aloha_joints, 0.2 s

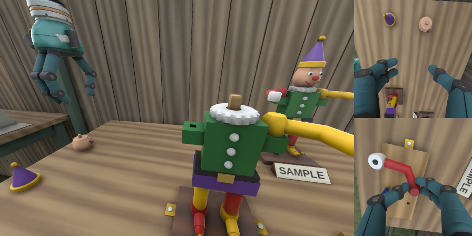R joints 85 73 -86 118 -95 71 -145, 403 -240 863, 0 0 -100, 87 49 0, 14, tips 0 -15 144, 12 12 145, -12 20 146. L joints 96 106 -85 120 -76 81 48, 360 402 1002, 0 0 -100, 97 26 0, 60, tips 0 39 146, 12 -38 147, -12 -38 147. Torso joints 471. Base. Head 25 22. Camera 192 39 1059, 84 39 -38, 42 -91 0
[1.676, 1.844, -1.477, 2.089, -1.323, 1.409, 0.843, 0.48, 0.000, 0.039, 0.146, 0.012, -0.038, 0.147, -0.012, -0.038, 0.147, 1.486, 1.269, -1.502, 2.054, -1.655, 1.234, -2.536, 0.11, 0.000, -0.015, 0.144, 0.012, 0.012, 0.145, -0.012, 0.020, 0.146, 0.471, 0.000, 0.000, 0.000, 0.436, 0.387]

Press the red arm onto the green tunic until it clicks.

[1.674, 1.843, -1.478, 2.088, -1.324, 1.408, 0.842, 0.48, 0.000, 0.040, 0.146, 0.012, -0.038, 0.147, -0.012, -0.038, 0.147, 1.577, 1.311, -1.451, 2.085, -1.542, 1.322, -2.548, 0.00, 0.000, 0.004, 0.135, 0.012, -0.002, 0.140, -0.012, 0.004, 0.140, 0.471, 0.000, 0.000, 0.000, 0.434, 0.387]
